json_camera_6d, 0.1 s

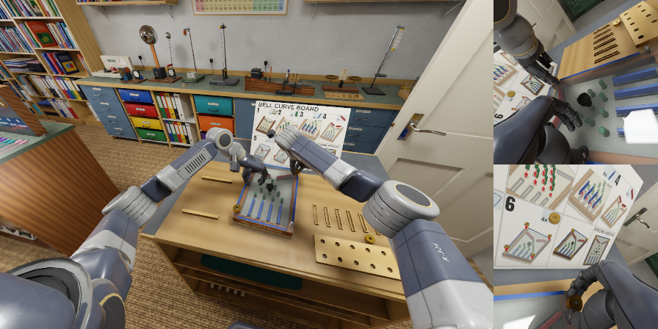R 209 24 721, 0 75 66, 78 -41 47, 18, tips 12 30 124, 24 59 125, 8 66 126, -10 43 56, -22 42 51. L 29 70 670, 0 76 65, -97 15 -19, 30, tips 15 -26 124, 23 -70 125, 6 -71 125, -10 -41 65, -21 -39 58. Base. Camera 564, 0 -76 -65
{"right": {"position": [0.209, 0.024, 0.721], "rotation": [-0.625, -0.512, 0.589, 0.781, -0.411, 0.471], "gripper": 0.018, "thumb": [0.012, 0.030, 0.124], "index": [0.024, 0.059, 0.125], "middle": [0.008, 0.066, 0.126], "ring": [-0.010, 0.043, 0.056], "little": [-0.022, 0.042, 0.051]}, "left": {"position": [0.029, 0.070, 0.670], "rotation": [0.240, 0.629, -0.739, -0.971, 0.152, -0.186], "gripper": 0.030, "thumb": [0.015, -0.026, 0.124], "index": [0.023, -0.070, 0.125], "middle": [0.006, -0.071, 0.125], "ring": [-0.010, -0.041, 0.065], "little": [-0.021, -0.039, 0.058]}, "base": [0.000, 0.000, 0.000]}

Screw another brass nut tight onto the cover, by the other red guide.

{"right": {"position": [0.209, 0.024, 0.722], "rotation": [-0.624, -0.512, 0.590, 0.781, -0.410, 0.471], "gripper": 0.003, "thumb": [0.024, 0.058, 0.113], "index": [0.022, 0.049, 0.122], "middle": [0.005, 0.045, 0.116], "ring": [-0.011, 0.042, 0.056], "little": [-0.022, 0.042, 0.051]}, "left": {"position": [0.026, 0.079, 0.677], "rotation": [0.240, 0.629, -0.739, -0.971, 0.138, -0.197], "gripper": 0.033, "thumb": [0.015, -0.023, 0.124], "index": [0.024, -0.070, 0.125], "middle": [0.006, -0.072, 0.125], "ring": [-0.010, -0.041, 0.065], "little": [-0.021, -0.039, 0.058]}, "base": [0.000, 0.000, 0.000]}
